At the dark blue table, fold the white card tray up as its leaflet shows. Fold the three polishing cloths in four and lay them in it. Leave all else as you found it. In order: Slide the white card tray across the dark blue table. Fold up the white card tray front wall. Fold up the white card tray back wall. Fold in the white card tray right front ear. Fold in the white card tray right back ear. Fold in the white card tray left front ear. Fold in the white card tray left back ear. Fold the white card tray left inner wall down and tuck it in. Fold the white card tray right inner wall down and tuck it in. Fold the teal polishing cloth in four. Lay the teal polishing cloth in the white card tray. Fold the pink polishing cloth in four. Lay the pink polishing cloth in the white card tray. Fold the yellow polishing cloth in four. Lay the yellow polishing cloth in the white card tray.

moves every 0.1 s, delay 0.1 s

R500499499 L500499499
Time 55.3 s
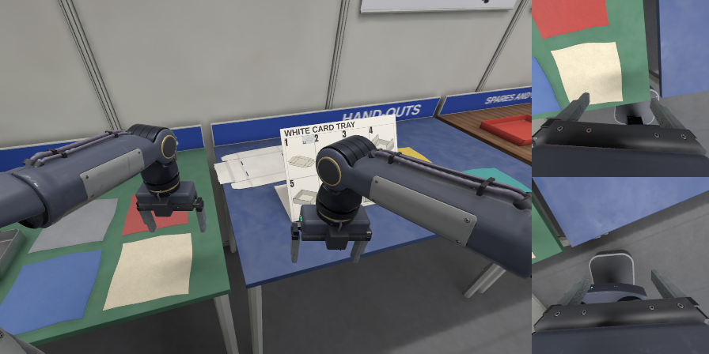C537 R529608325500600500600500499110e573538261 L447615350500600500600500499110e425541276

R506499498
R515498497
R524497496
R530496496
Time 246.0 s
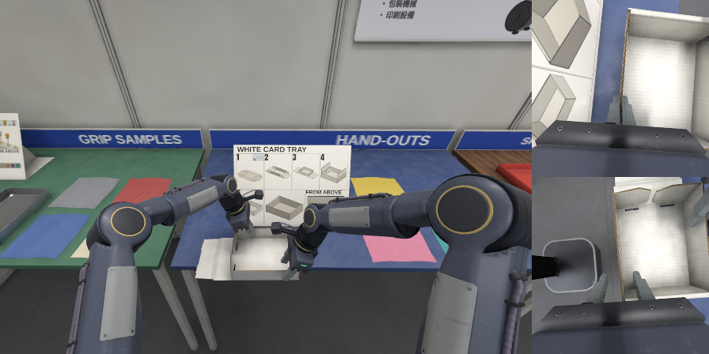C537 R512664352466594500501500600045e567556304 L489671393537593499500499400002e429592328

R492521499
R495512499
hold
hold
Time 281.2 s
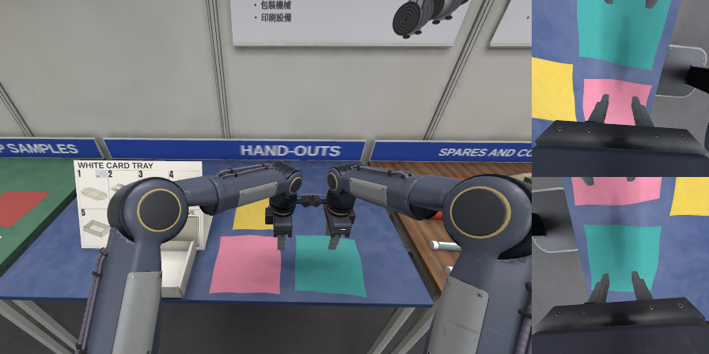C537 R547648366500600500501500600040e568553299 L510648367500600500499500400041e455565316

B506469501
B504476500
B503483500
B502490500
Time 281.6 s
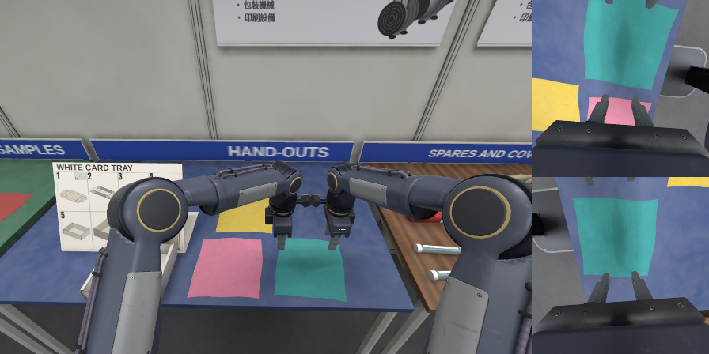C537 R547648366500600500501500600040e568553299 L510648366500600500499500400041e454565316

hold
hold
hold
hold
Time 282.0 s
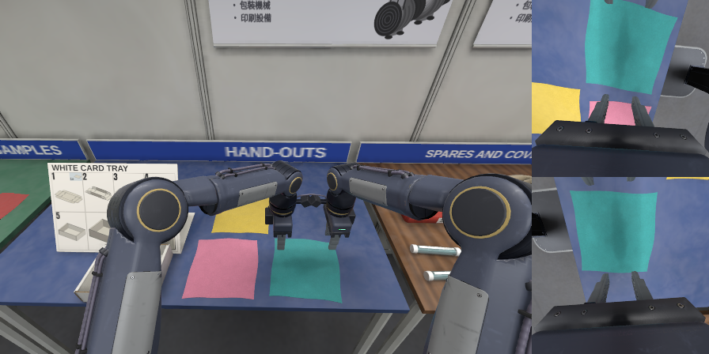C537 R547648366500600500501500600040e568553299 L510648367500600500499500400041e455565316

R500503499 L500503499
R500507498500501500500 L500507499500501500500
R500512497 L500512499
R500515497500502500500 L501516499500502500500
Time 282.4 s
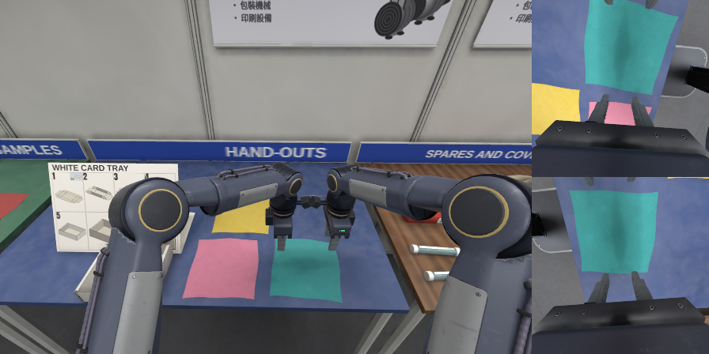C537 R547649366500600500502500600040e569553300 L510649367500600500498500400041e455566316

R500519496500502500500 L502520498500502500500
R501522495500502500500 L502522498500502500500
R501524495500503500500 L502523499501502500500
R500525495500503500500 L502525499501503500500
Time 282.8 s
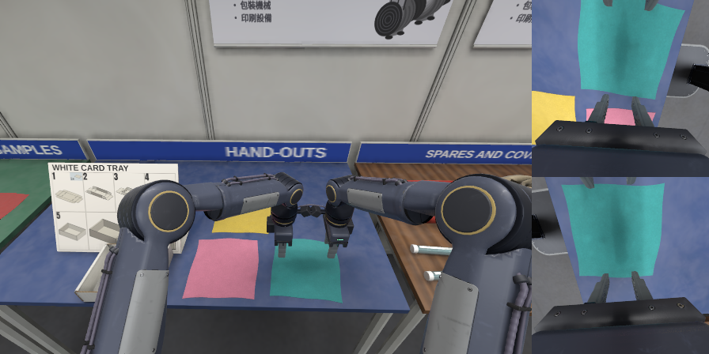C537 R547657365500600500504500600040e568555303 L511657366500600499495499400041e457569319

R500524496501503500500 L502524499500503500500
R500523496500503500500 L502524498500503500500
R501520496500502500500 L502520499
R501517496500502500500 L502517499500502499500
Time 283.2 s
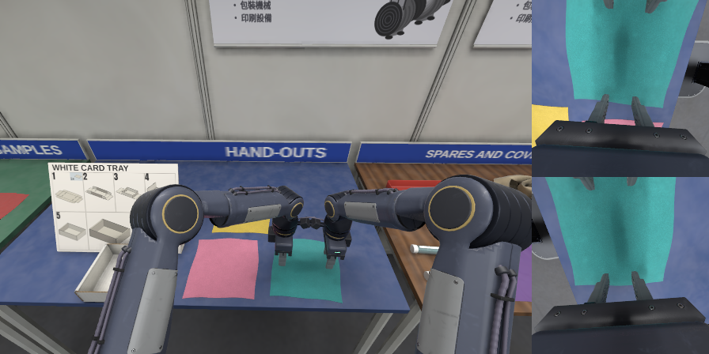C537 R548668363500600500509500600040e568559307 L512668366499600500491500400041e459574322

R501513497 L501513499
R500509498 L500509499
R499504498 L500504499
hold
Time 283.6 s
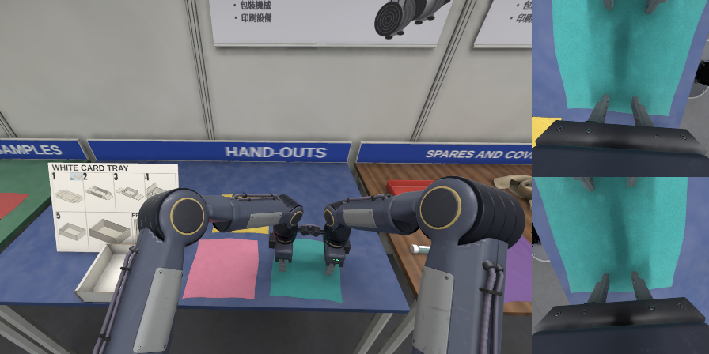C537 R548675362500600500511500599040e568561309 L513675366500600500489500401041e460577323

hold
hold
L499500499
R500501499 L499501499
R500502499 L499502499
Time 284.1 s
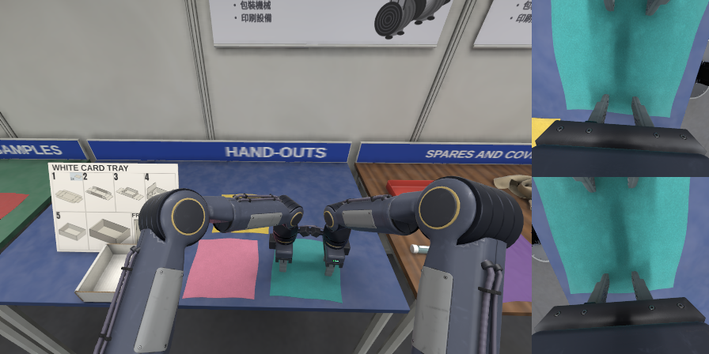C537 R548675362500600500511500599040e567561309 L513675366500600500489500401041e460577323

R500503499 L500503499
R499503500 L499503499
R499502499 L499503499
R499502499500500500495 L499502499500500500490
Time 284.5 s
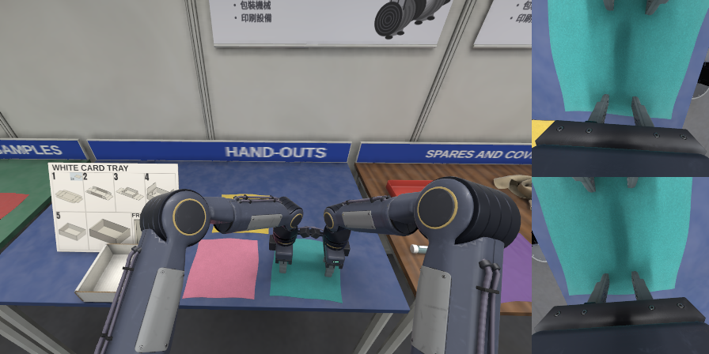C537 R548676362500600500511500599040e567562310 L513676366500600500489500401041e460578324

R500503499 L499502499500500501490
R500503499500500500493 L499503499500501501490
hold
R500502499 L499503499500500500500
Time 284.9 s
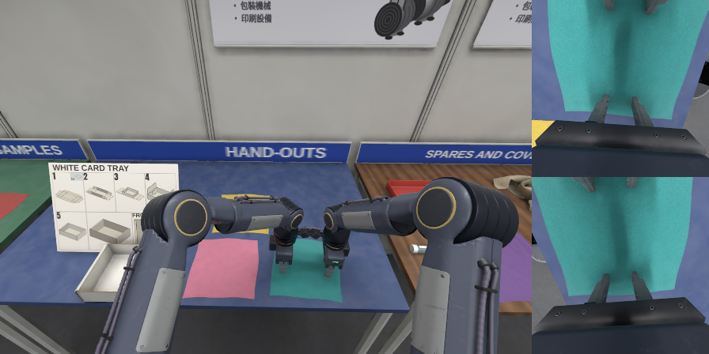C537 R548677363500600500511500599034e567562311 L513677366500600500489500401041e461578324

L499502499500500500504
R500502499500500500495 L499502499500500500497
hold
hold
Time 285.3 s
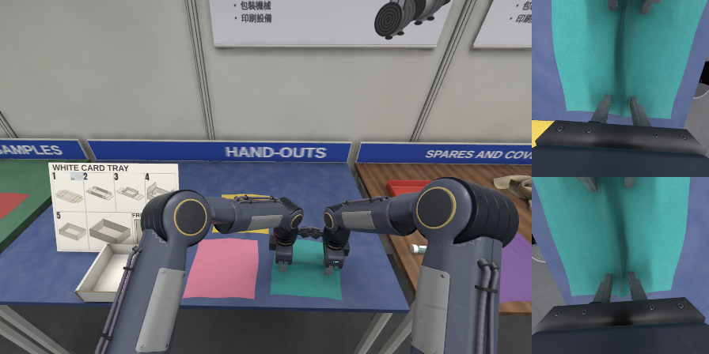C537 R548677363500600500511500599029e567562310 L513676366500600500489500401035e461578324

L499502499500500500493
hold
hold
R499502498500500500495 L499503499500500500495
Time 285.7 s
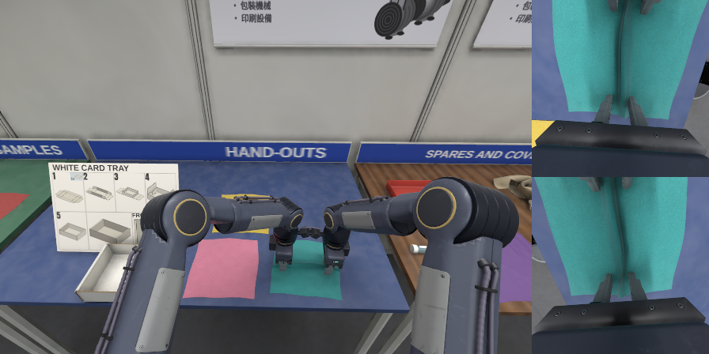C537 R548677363500600500511500599029e568562311 L513676367500600500489500401029e460578324

hold
L499502498
hold
hold
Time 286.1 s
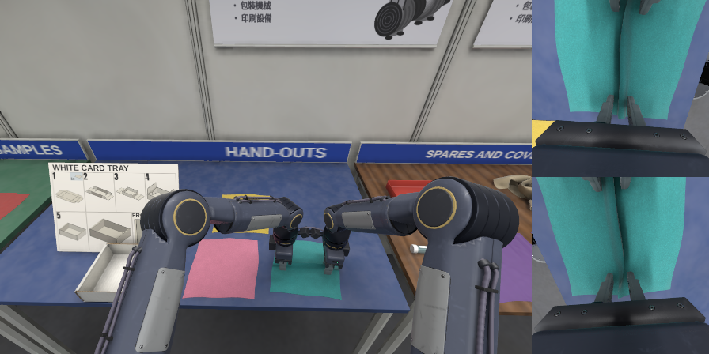C537 R548677363500600500511500599024e567562310 L513676366500600500489500401024e460578324

hold
R500502499500500500495 L499502499500500500495
hold
L499503499
hold
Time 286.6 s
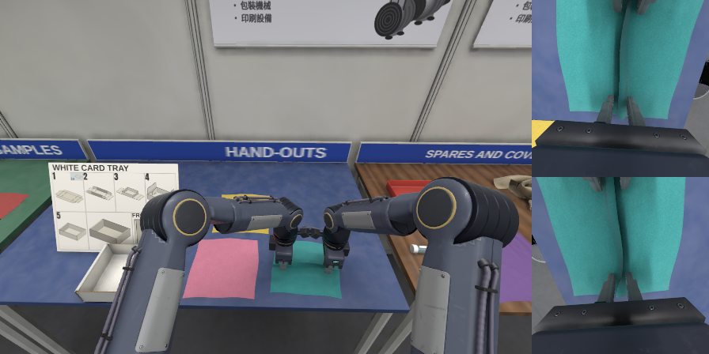C537 R548677363500600500511500599019e567562310 L513676366500600500489501401024e460578324

hold
L499502499
R500503498500500499494 L499502499500500501495
hold
R500502498 L499503498
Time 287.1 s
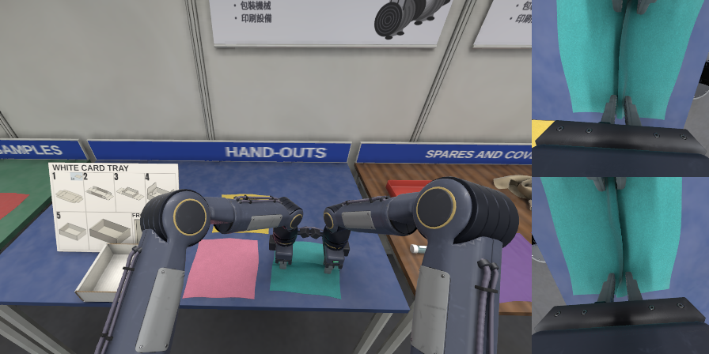C537 R548677363500600500511500599019e567562310 L513676367500600500489500401014e461578324

R500502499
R500502499500500500496 L499502499500500500495
hold
hold
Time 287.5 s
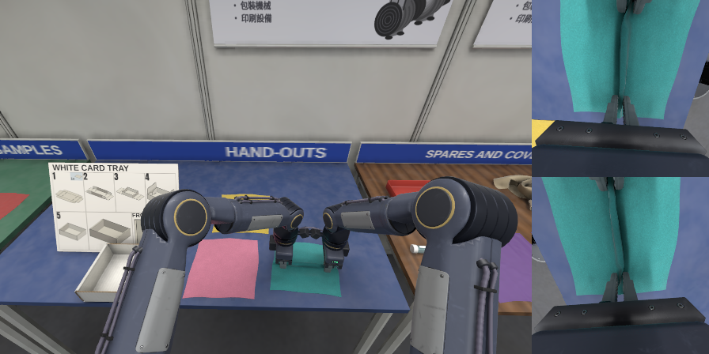C537 R548677363500600500511500599009e567562310 L513676366500600501489501401009e461578324

R500503499
R500503499500500500495
L499503499
R500502498
hold
L499502499
